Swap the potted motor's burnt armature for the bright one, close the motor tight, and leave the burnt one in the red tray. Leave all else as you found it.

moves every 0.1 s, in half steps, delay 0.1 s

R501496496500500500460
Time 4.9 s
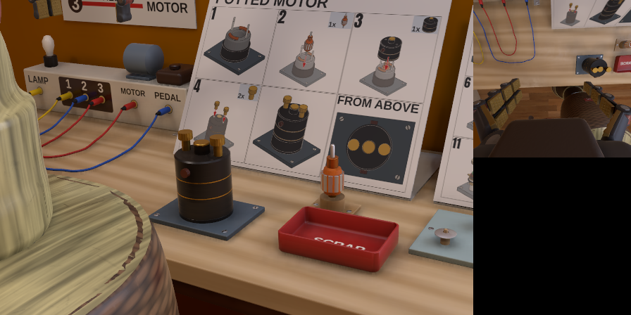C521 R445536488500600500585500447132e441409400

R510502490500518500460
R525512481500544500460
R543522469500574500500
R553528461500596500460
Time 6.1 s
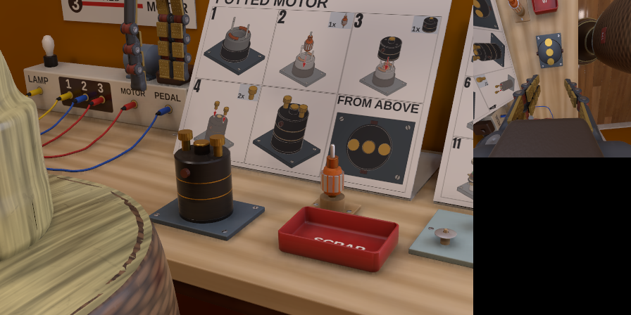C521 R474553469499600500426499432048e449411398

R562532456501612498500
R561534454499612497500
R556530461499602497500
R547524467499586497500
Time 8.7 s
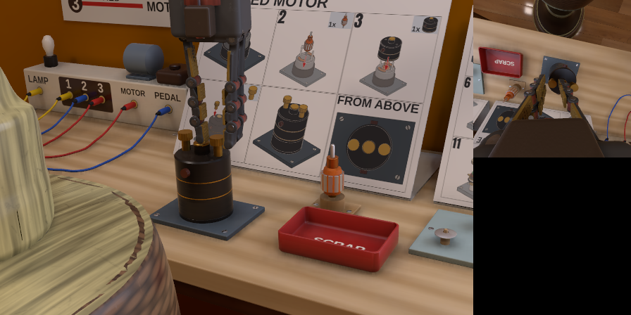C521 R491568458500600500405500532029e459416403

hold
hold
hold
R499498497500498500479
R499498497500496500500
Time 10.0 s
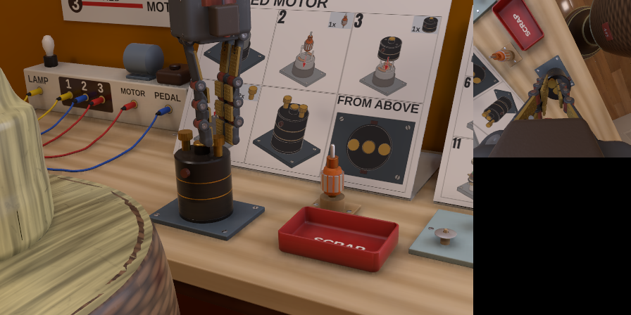C521 R490569458500600500425500434018e459416404

R501496498500370500500
R501496498502370501500
R501496498502372501500
R501496498502372501500
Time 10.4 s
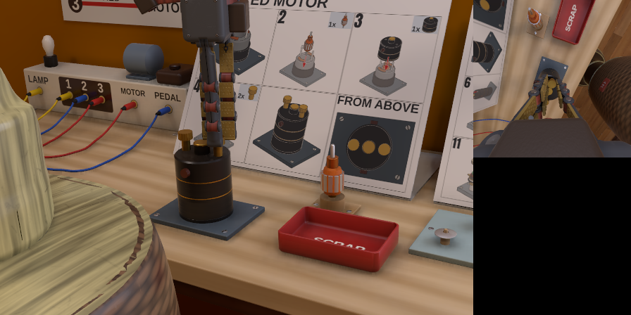C521 R490569458500600500505500400017e459416403

R501496498500372500500
R499496497502370501500
R499496497501370503500
R499496497501372503500
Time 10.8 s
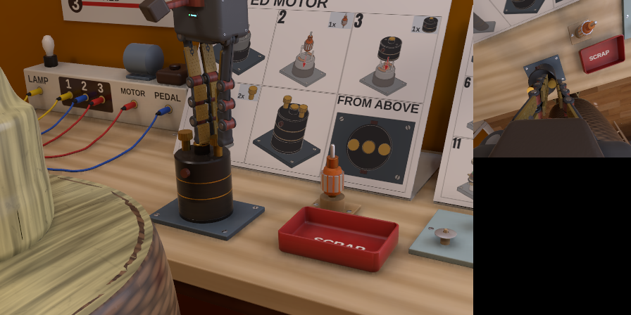C521 R490569458500600500581500442017e459416403

R499496497501372503500
R499496497502372501505
R501496496502372501500
R501496496501372503500
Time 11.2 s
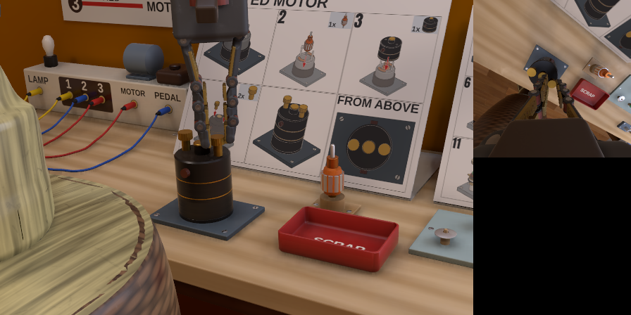C521 R490569458500600500599500516017e459416403

R501496496499370502500
R501496496499370502500
R501496496500370500500
R501496496500372500500
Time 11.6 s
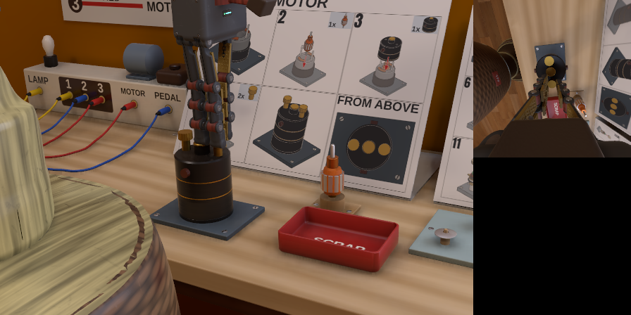C521 R490568458500600500539500592018e459416403

R501496496500372500500
R501496496502372501500
R501496496501370503500e505500511
R501496496499380502510
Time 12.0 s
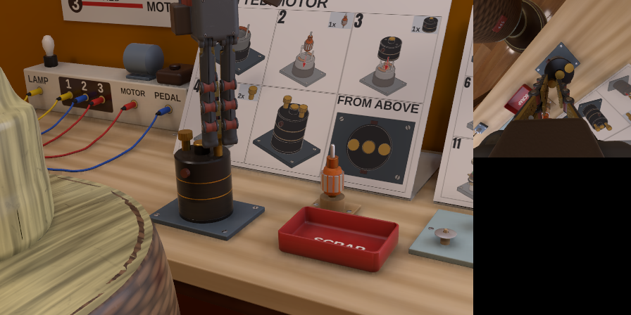C521 R490568458500600500452500588018e459416403

R501496496500426500508
R501496496500478500500
hold
R502496497500504500500
